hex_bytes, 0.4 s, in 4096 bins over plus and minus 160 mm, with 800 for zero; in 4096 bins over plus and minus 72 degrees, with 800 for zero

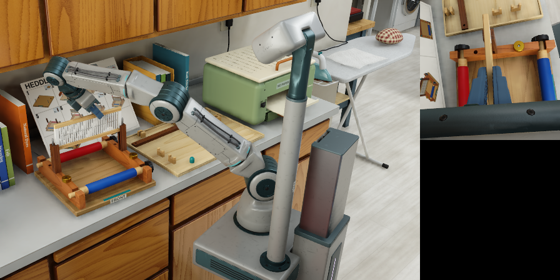R -332 775 1593, 41 81 42, 65 7 -76, 7. Base. Camera 1017, 2 47 88, 100 -5 0

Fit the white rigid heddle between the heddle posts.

6E07F29937CA7FC7DAFF3800800800
